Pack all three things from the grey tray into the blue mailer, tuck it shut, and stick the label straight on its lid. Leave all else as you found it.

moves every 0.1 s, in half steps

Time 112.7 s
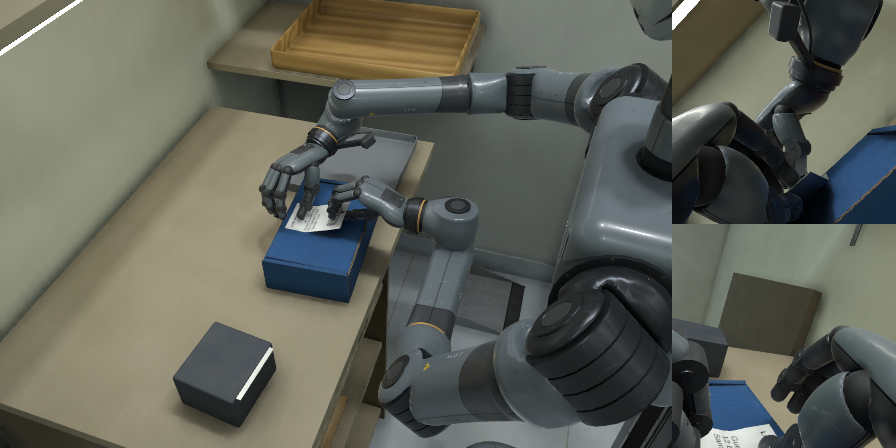C543 R471693468481580443425451456030t517524623i526570625m506570625r485571621e583654500 L496693468427564523557576469006t517462623i525440624m506440624r486442620e521681362

Lt500513500i500497500r500495501
Lt500510500
L512498497r500499501e497498502
R500504500t497496500 L529500494
L540500490t499503500
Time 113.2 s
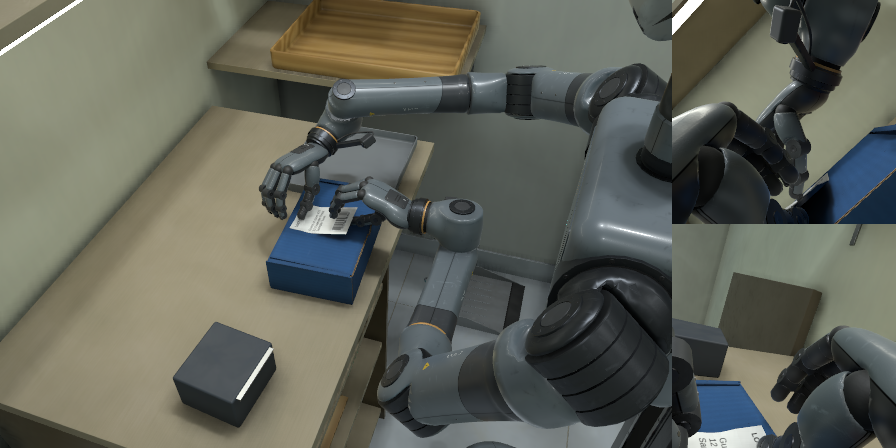C543 R471693469481580443425451456030t518523624i526570625m506570625r485571621e583654500 L499693467427564523557576469020t517473623i525437624m506437624r486436621e521681362

R500504500t496496500 L548500490t499502500
L542490492502496496500t500502501
R500502500 L531474493503490489500t500500501e516502516
L520456498505484481500t500498501e506488529
R498504501 L513442499507480477500t500497500e495476543
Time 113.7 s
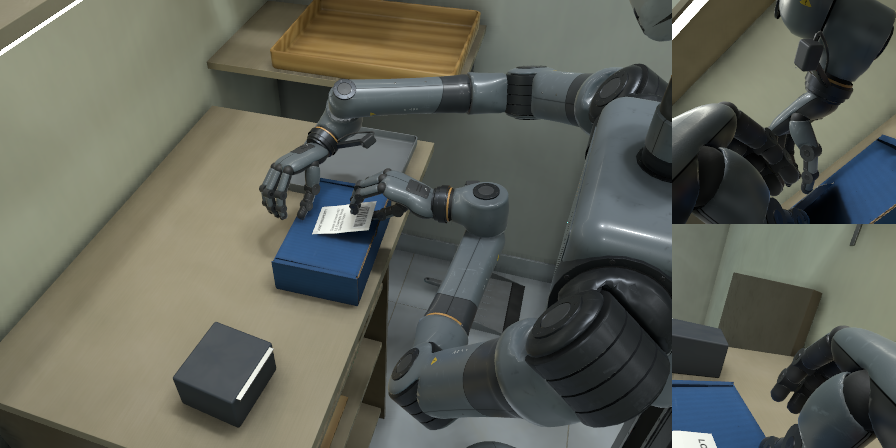C543 R471693468481580443425451456031t516523623i526570625m506570625r485571621e583654500 L507687465432570519566571477021t517474624i525437624m506437624r486436621e524681365

L509450499505484481500t500497500e494476536
L504476500501492490500t500497500e497486518
Lt500497500
hold
Rt498496501
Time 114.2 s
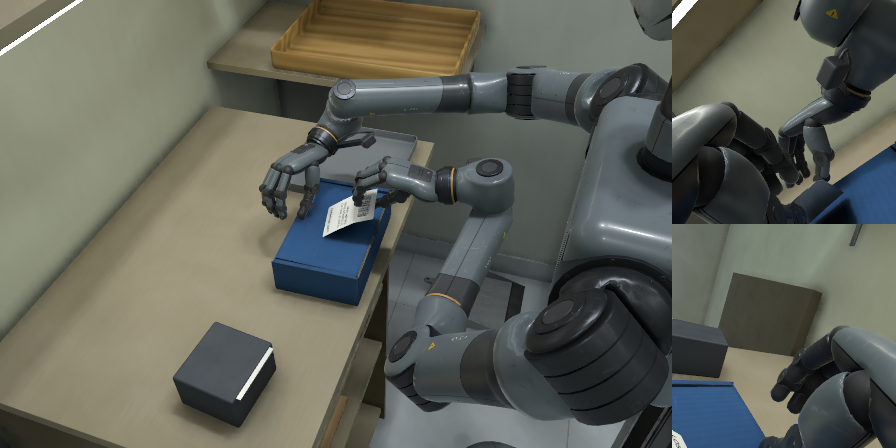C543 R471693468481580443425451456031t516523623i526570625m506570625r485571621e583654500 L509682465435575517572567481017t517470624i525437624m506437624r486436621e523678370

Lt500499500
Rt499497501
L499500503
Rt499496500 L498500504
hold
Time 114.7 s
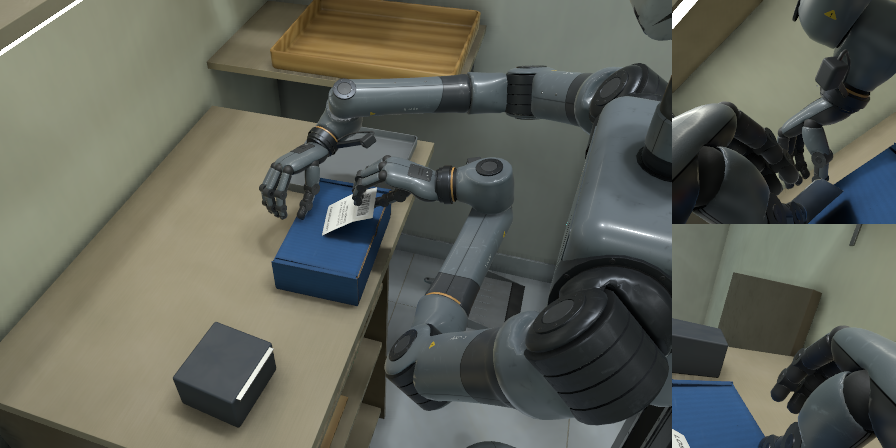C543 R471693469481580443425451456030t517523624i526570625m506570625r485571621e583654500 L508682465435574517572567481016t517469624i525437624m506437624r486436621e523678370

hold
Lt500501500
hold
Lt500499500i500503500m500504500r500505500
Rt499497500 Lt500499500r501506500
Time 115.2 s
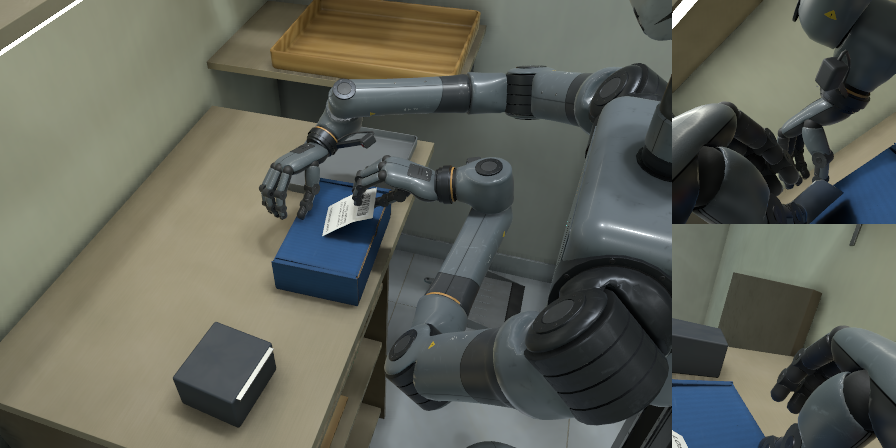C543 R471693469481580443425451456030t517523624i526570625m506570625r485571621e583654500 L508682465435574517572567481016t517470624i525437624m506437624r486437621e523678370

Li500504500m500504500r501506500
Li500504500m500505500r501506499
Li500504500r501506499
Li500504500m500505500r500505500
R500504500 Li500504500m500505500
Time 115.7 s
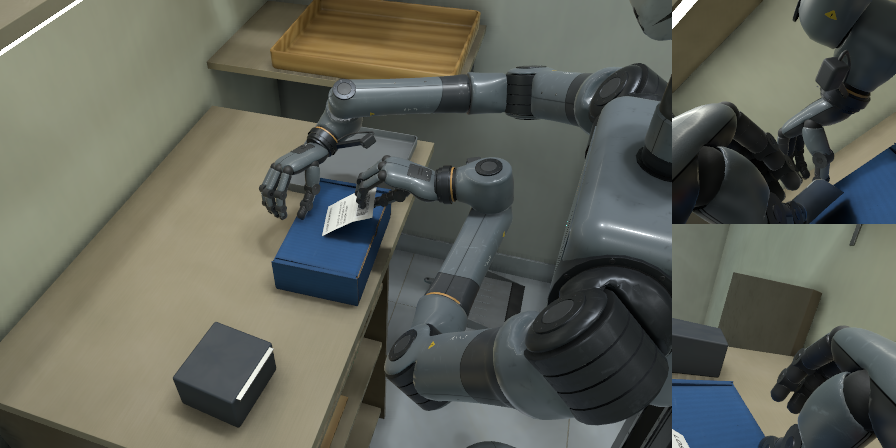C543 R471693469481580443425451456030t517523623i526570625m506570625r485571621e583654500 L508682465435574517572567481008t517469624i524444624m506445625r487447621e523678370

Li500504500m500505500
Li500504500m500503500
Lt500496500i500500499m500500499r500503500
Rt499497501 Lt501492498i500501499m500500499
Lt501489497i500502498m500501499
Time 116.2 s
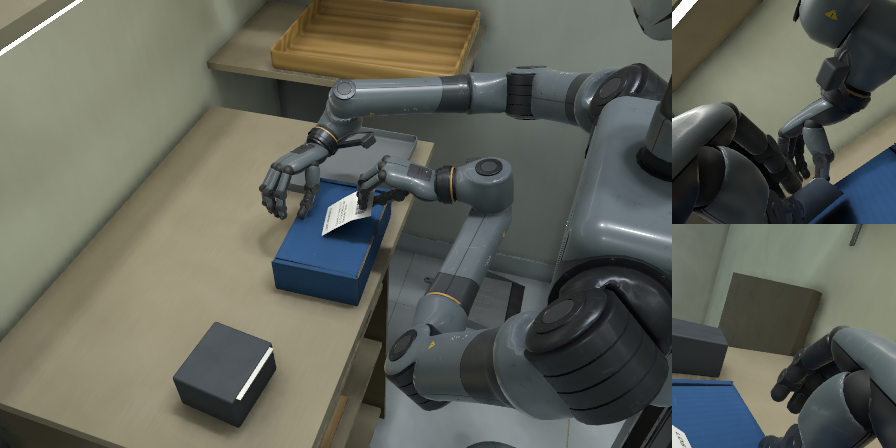C543 R471693469481580443425451456030t517524623i526570625m506570625r485571621e583654500 L508682465435574517572567481000t517464623i524447624m506448624r487450621e523678370

Lt501491497i500503499
R499506498 Lt500493498i500504499m500502499r500501500
hold
R499504498 Lt501496499m500502499
Li500504499
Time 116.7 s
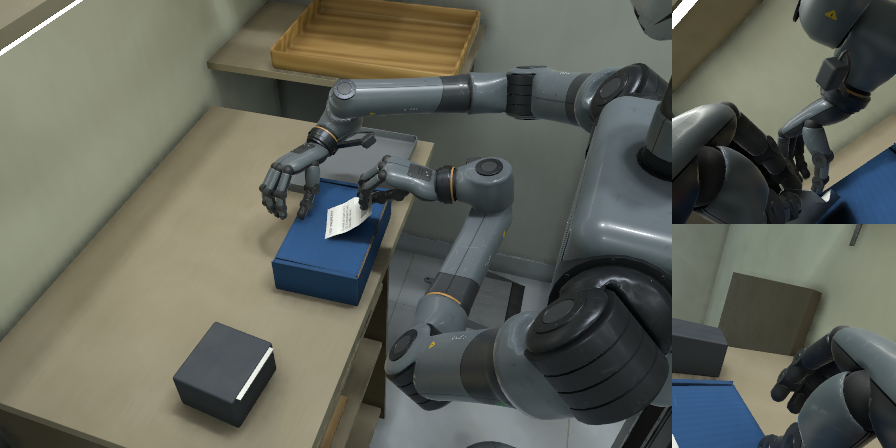C543 R471693469481580443425451456030t517524624i526570625m506570625r485571621e583654500 L508682465435574517572567481000t517461622i524448624m506449623r487452621e523678370

Rt499496500 L496496500501500502500r500501500
L491488501502500508500t501497499i500503499e477486504
L485480502504500511500t501498500m500502500e462472506
L480476502504502511500e460468507
L480476502503502512500e466470506
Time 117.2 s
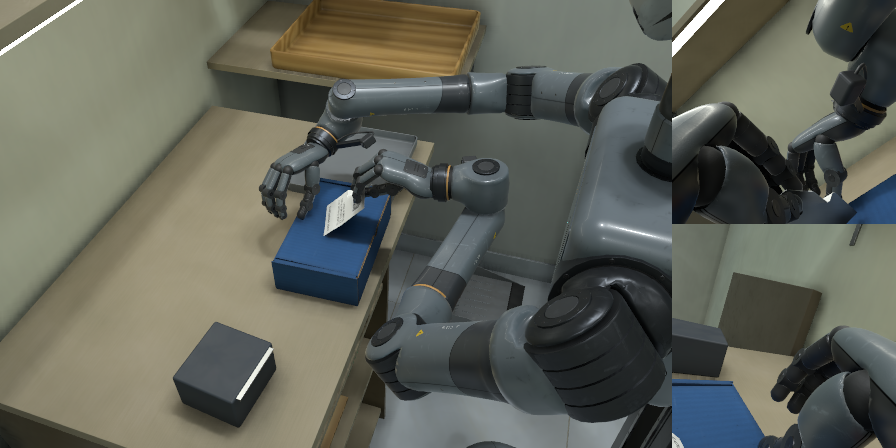C543 R471693469481580443425451456030t517523623i526570625m506570625r485571621e583654500 L505677466430568519566573483000t517462623i524448624m506450624r487452621e517673371

Rt498496501 L483476503503500512500t501496499e479482503
L485480502503500510500e493496500
L492490502
L497496502
L498500501
